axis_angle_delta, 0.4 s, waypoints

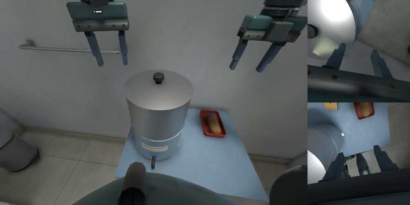R 399 -327 1100, 0 0 -100, -33 -94 0, 64. L 434 61 1124, -1 0 -100, 0 100 0, 56. Base. Camera 112 -11 1252, 73 -9 -68, -13 -99 0

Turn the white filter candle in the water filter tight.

done
